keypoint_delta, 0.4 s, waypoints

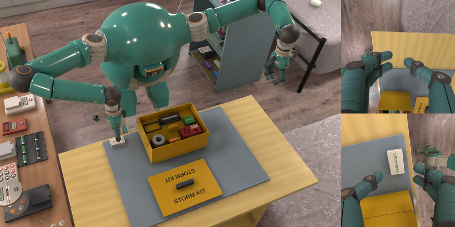R -192 1104 823, -2 100 6, -25 -6 97, 53, tips 0 -35 145, 12 34 146, -12 35 147. L 469 966 1018, 1 100 0, 37 0 -93, 19, tips 0 19 145, 12 -18 146, -12 -17 147. Base. Camera 1893, 2 76 64, 100 -3 0

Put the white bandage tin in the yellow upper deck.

R497519499503500509494500497t500500500i500500500m500500500 L500500500502500495499500504t500500500i500500500m500500500
